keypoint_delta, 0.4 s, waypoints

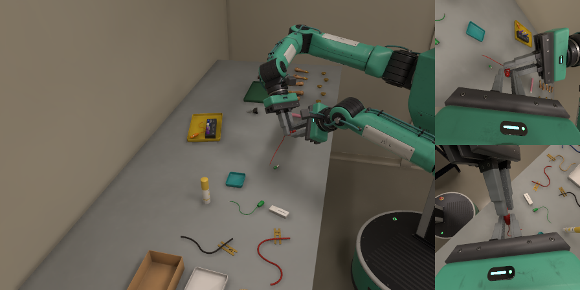R 191 643 1030, 20 76 -62, -83 -20 -51, 13. L 207 628 1008, -53 60 60, 21 -59 78, 18. Camera 832, -4 55 83, 100 7 0

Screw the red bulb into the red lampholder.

R500500499490498494511503508 L500500500502496504500504494
